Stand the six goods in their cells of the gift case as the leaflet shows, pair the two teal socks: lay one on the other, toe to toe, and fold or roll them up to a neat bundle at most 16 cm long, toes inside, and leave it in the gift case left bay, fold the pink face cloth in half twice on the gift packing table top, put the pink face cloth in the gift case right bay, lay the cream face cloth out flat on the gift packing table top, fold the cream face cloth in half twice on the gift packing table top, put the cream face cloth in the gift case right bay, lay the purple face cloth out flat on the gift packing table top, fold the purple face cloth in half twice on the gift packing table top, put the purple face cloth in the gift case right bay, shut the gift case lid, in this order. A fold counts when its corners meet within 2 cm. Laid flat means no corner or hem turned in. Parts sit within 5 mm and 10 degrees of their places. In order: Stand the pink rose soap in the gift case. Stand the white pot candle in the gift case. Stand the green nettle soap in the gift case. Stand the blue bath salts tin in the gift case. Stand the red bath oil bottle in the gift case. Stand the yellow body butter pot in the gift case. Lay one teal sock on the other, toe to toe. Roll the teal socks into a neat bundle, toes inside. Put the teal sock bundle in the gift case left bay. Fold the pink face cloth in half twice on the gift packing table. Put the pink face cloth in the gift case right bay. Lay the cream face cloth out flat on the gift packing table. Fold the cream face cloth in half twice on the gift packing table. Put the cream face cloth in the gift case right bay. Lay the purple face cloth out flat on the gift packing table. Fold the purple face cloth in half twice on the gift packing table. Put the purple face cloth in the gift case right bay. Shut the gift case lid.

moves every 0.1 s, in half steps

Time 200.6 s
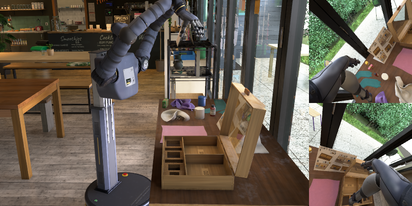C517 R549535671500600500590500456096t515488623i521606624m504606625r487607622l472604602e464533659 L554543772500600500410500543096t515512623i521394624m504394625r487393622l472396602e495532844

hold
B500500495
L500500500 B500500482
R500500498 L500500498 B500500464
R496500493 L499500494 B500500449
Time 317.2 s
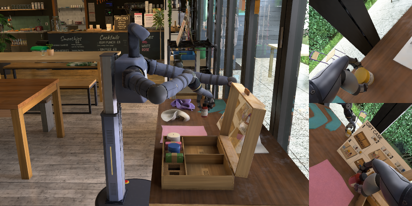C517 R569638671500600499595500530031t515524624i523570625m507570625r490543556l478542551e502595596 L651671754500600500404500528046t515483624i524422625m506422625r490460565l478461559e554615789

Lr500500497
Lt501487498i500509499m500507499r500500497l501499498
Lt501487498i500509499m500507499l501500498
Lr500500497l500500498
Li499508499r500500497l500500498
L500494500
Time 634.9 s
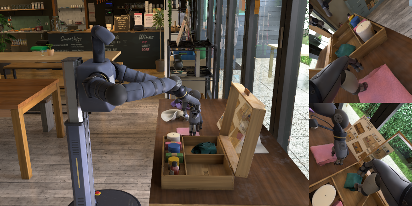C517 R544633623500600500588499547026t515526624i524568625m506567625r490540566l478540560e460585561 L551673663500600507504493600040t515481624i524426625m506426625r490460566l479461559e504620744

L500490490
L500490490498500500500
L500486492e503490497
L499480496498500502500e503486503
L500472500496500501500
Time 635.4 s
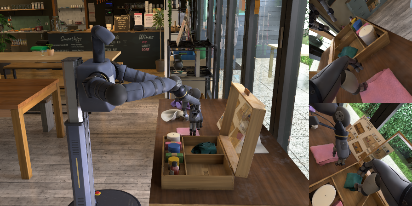C517 R544633623500600500588499547026t515526624i524568625m506567625r490540566l478540560e460585561 L551669660500600504503496600040t515481624i524426625m506426625r490460566l479461559e505618743

L499470506
L500468510496500499500
L501466516494500499500
L501466523494500501500
L501470525
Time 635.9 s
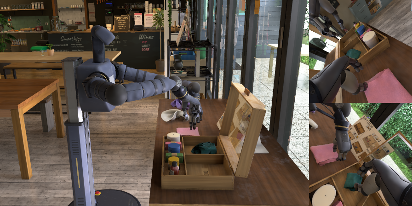C517 R544633623500600500588499547026t515526624i524568625m506567625r490540566l478540560e460585561 L551660664500600500503500600040t515481624i524426625m506426625r490460566l479461559e505616749

L501478523
L499488514
L499496504
hold
hold
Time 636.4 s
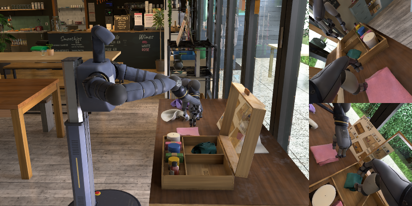C517 R544633623500600500588499547026t515526624i524568625m506567625r490540566l478540560e460585561 L551658667500600500503500600040t515481624i524426625m506426625r490460566l479461559e505615752

L500502500502500500500
L502504498506500499500
L503508497510500500500
L503510495513500499500
L505514495515500499500
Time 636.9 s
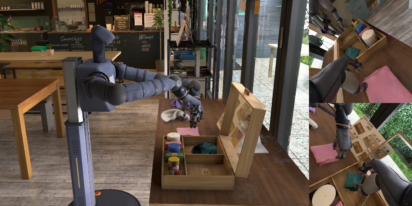C517 R544633623500600500588499547026t515526624i524568625m506567625r490540566l478540560e460585561 L552660666500600507503493600040t515481624i524426625m506426625r490460566l479461559e506614748

L508516493516500499500
L508518493516500499500
L506518493516500499500
L506516493518500500500e501480457
L506516493519500498500e501476457
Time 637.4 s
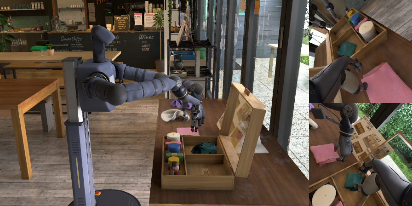C517 R544633623500600500588499547026t515526624i524568625m506567625r490540566l478540560e460585561 L554665665500597524503476597040t515481624i524426625m506426625r490460566l479461559e506610737

L508520493517500498500e497484456
L506526493516500499500e492492453
L505534497513500499500e492502461
L502542498
L502540500
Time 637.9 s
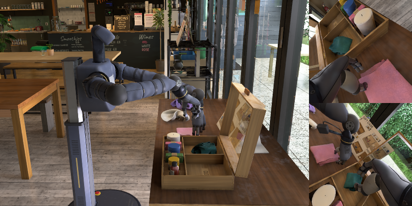C517 R544633622501600500588499547026t515526624i524568625m506567625r490540566l478540560e460585561 L555674664501594534503466594040t515481624i524426625m506426625r490460566l479461559e505609727

L500534500
L500522502
L500514502
L500506500
hold
hold
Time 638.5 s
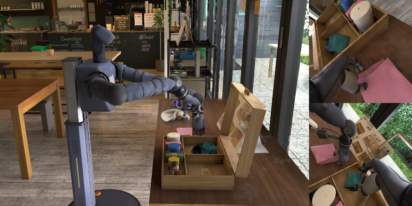C517 R544633623500600500588499547026t515526624i524568625m506567625r490540566l478540560e460585561 L555678664501594534503466594040t515481624i524426625m506426625r490460566l479461559e504612726

L499500504
L500500508i500499500
L501500513
L501500513496500501500
L500498510494500501500
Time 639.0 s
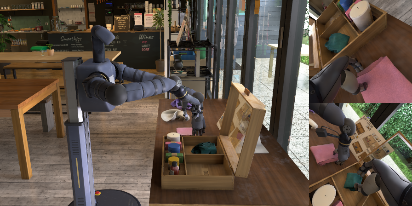C517 R544633623500600500588499547026t515526624i524568625m506567625r490540566l478540560e460585561 L555678666501594533503467594040t515481624i524426625m506426625r490460566l479461559e504613729

L500496510492500500500
L498494508489500502500
L500494510487500501500
L500492508485500501500
L500492508485500501500
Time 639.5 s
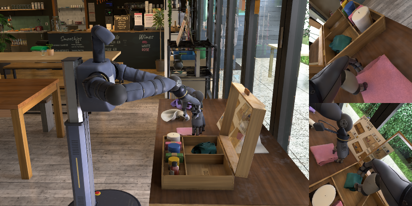C517 R544633623500600500588499547026t515526624i524568625m506567625r490540566l478540560e460585561 L555677668501597524503476597040t515481624i524426625m506426625r490460566l479461559e505615737

L500490508485500501500
L500492508488500499500
L499494504492500500500
L500498502
hold
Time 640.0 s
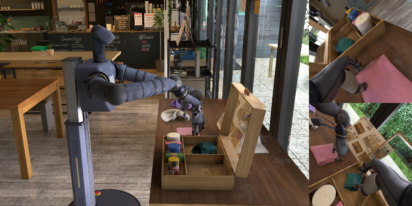C517 R544633623500600500588499547026t515526624i524568625m506567625r490540566l478540560e460585561 L555675669500599514503486599040t515481624i524426625m506426625r490460566l479461559e505616743

hold
hold
L500500500498500500500
L502500500496500499500
L502502500496500499500
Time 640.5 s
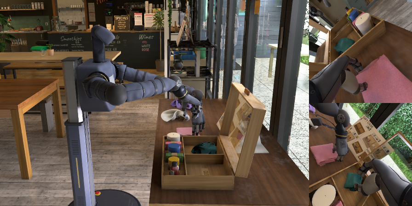C517 R544633623500600500588499547026t515526624i524568625m506567625r490540566l478540560e460585561 L556675669500599513503487599040t515481624i524426625m506426625r490460566l479461559e505617743

L502502500496500501500
L504500501494500501500
L504500501494500499500
L502502502494500499500
L502504500494500501500
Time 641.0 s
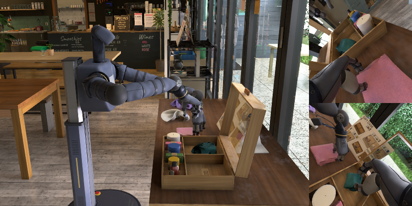C517 R544633623500600500588499547026t515526624i524568625m506567625r490540566l478540560e460585561 L556675669501600508503492600040t515481624i524426625m506426625r490460566l479461559e505618745

L504502501494500501500
L502500500494500501500
L502500500e501498504
L502502500498500500500e502496502
L502500500498500500500
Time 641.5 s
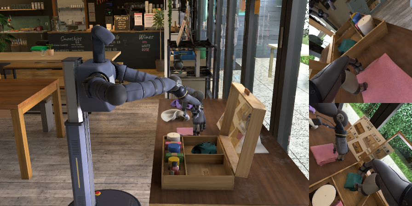C517 R544633623500600500588499547026t515526624i524568625m506567625r490540566l478540560e460585561 L557676669500600503503497600040t515481624i524426625m506426625r490460566l479461559e505619746

hold
hold
L500500502502500500500t500495500i500505500m500505500
L499500504
L501500506502500498500
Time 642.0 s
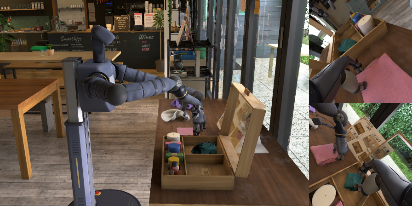C517 R544633623500600500588499547026t515526624i524568625m506567625r490540566l478540560e460585561 L557676670500600504503496600032t515477624i524430625m506430625r490460566l479461559e505619746

L500500508504500499500t500496500i500505500m500505500
L500498508t499496500i500505500m500505500
L499498506502500500500t499496500
L501498506t500496500i500505500m500505500
L500498508t500495500i500505500m500505500
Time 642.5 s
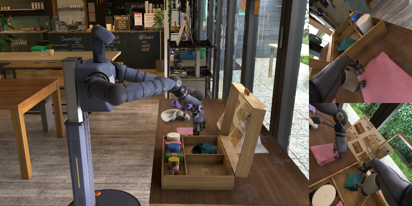C517 R544633623500600500588499547026t515526624i524568625m506567625r490540566l478540560e460585561 L557676672500600506503494600021t515472625i524435626m506436625r490460566l479461559e505618747

L500498508t500495500i500505500m500505500
L500498508t500495500i500505500m500505500
L501498506t500495500i500505500m500505500
L499498506t500495500i500506500m500505500
Lt500495500i500506500m500505500
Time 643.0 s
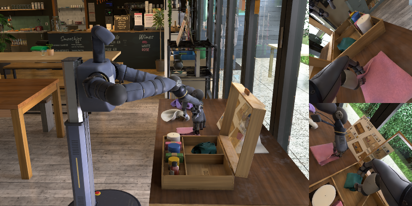C517 R544633623500600500588499547026t515526624i524568625m506567625r490540566l478540560e460585561 L557675673500600506503494600006t515464625i524444626m506444625r490460566l479461559e505618749

L500500502t500495500i500506500m500505500
Lt500495500i500506500m500505500
Lt500494500i500507499m500506500
Lt500492499i499507498m500507499
Lt500494498i499504499m500504498
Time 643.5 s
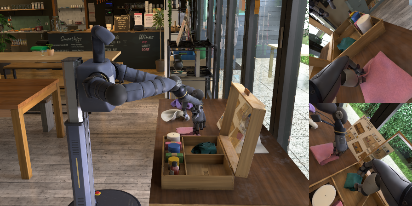C517 R544633623500600500588499547026t515526624i524568625m506567625r490540566l478540560e460585561 L557675673500600506503494600001t516464626i525449626m507446628r490460566l479461559e505618749

Lt500485495i497507497m499508495r500500499l500500499
L500498502498500500500t501477492i496510496m498511493r500500497l500500497
L500496502t502473490i496513495m498514493
L497492503r500500497
L496488507498496500500m500514493r500500497l501499498
L496484509498494502500l501499498
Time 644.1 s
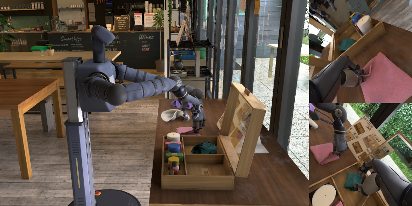C517 R544633623500600500588499547026t515526624i524568625m506567625r490540566l478540560e460585561 L557674674501600505503495600000t515463626i525451625m504446627r490460563l479461556e505618751

L494480511496494501500r500500497l501499498
L493478513496494499500r500500497l500500498
L493480515496494499500l500500498
L493482515496492501500r500499497l500500498
L493484513l500499498
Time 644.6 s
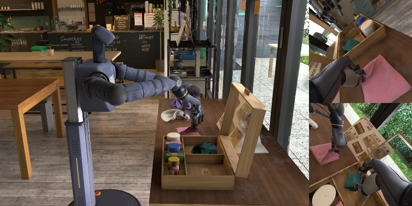C517 R544633623500600500588499547026t515526624i524568625m506567625r490540566l478540560e460585561 L555668678500600501496499600000t516463626i525451625m506446627r490460558l479460553e504617759

L494488511498496500500
L494492507498496500500r500499499
L497496503
Lr500499499
Lr499499499
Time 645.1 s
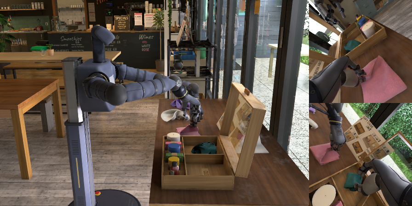C517 R544633623500600500588499547026t515526624i524568625m506567625r490540566l478540560e460585561 L554666679500600500493500600000t516463626i525451625m506446627r490458557l478459551e503617763

hold
Lr499499499
L498498502500498500500
L499496504500496500500
L498492508500492500500r500499500
L498488510498488500500e497490522
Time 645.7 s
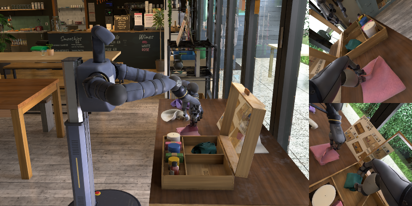C517 R544633623500600500588499547026t515526624i524568625m506567625r490540566l478540560e460585561 L554665680500600500489500599000t516463626i525451625m506446627r490457556l478459551e503616764

R500500502 L497486514498486500500e496486528
R501502506500504500500 L498482518498482500500
R503504513500506500500 L498480520498480500500
R506506520500510498500 L498480520498480500500
R509508526500512498500 L498480520498480500500
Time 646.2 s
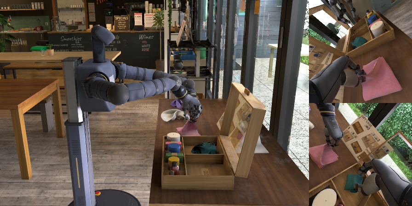C517 R545634626501600500591499541026t515526624i524568625m506567625r490540566l478540560e462585562 L553660685501600498472502596000t515463626i525451625m506446627r490457556l478459551e501613772

R512510531500514498500 L498478520498480500500
R513510534501518496500 L496478520500480500500
R511510535501518496500 L498480520500478500500
R509510533501516496500 L498482518498478500500
R508510528503514497500 L498486518498480500500
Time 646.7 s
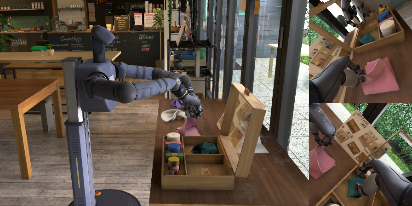C517 R548637635504600501596496527026t515526624i524568625m506567625r490540566l478540560e469584566 L553655690502600497453504588000t515463626i525451625m506446627r490457556l478459551e499610780

R508508522502510498500 L498490518500480500500
R505504513500508498500 L499492516500480500500
R504502509 L501494516498480498500
L501494516498480498500
L499496516500480500500
